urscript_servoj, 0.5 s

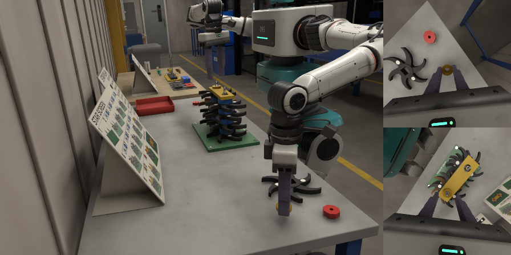R joints 105 17 -84 110 -72 95 -26, 340 -16 1041, 0 0 -100, 87 50 0, 54. L joints 73 88 -87 80 -88 76 -38, 361 612 842, -1 0 -100, 50 87 -1, 34. Torso joints 361. Base. Camera 657 1160 1272, -16 -92 -35, -98 20 -8
servoj([1.8400, 0.3033, -1.4638, 1.9112, -1.2635, 1.6579, -0.4546]) # right
rq_move(147) # right
servoj([1.2661, 1.5377, -1.5271, 1.3968, -1.5340, 1.3206, -0.6690]) # left
rq_move(188) # left
set_torso([0.361])
set_base([0.000, 0.000, 0.0000])

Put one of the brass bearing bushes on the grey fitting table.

servoj([1.8391, 0.3041, -1.4636, 1.9109, -1.2640, 1.6577, -0.4560]) # right
servoj([1.2265, 1.5173, -1.5491, 1.3744, -1.5226, 1.2559, -0.6738]) # left
rq_move(255) # left
set_base([0.000, 0.000, 0.0003])
